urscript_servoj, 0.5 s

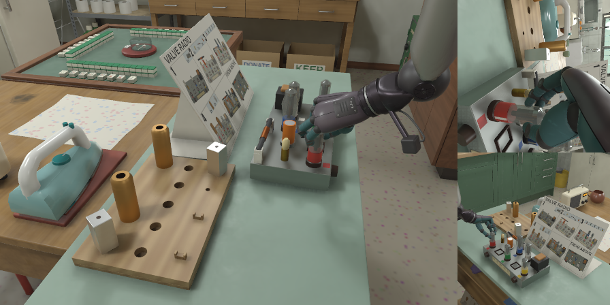R joints 7 45 -17 133 -12 -50 -35, 452 -162 123, 24 -56 -79, 92 38 2, 21, tips 11 28 124, 23 62 125, 5 64 125, -10 43 56, -22 42 51. Torso joints 755. Base. Camera 476 513 525, 21 -80 -56, -97 -24 -1
servoj([0.1190, 0.7864, -0.2913, 2.3246, -0.2165, -0.8727, -0.6190])
rq_move(200)
set_thumb([0.011, 0.028, 0.124])
set_index([0.023, 0.062, 0.125])
set_middle([0.005, 0.064, 0.125])
set_ring([-0.010, 0.043, 0.056])
set_little([-0.022, 0.042, 0.051])
set_torso([0.755])
set_base([0.000, 0.000, 0.0000])

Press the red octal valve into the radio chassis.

servoj([0.1233, 0.7669, -0.2954, 2.3285, -0.2328, -0.8495, -0.6151])
rq_move(240)
set_thumb([0.018, 0.057, 0.114])
set_index([0.022, 0.049, 0.120])
set_middle([0.005, 0.051, 0.120])
set_ring([-0.010, 0.044, 0.055])
set_little([-0.021, 0.042, 0.051])
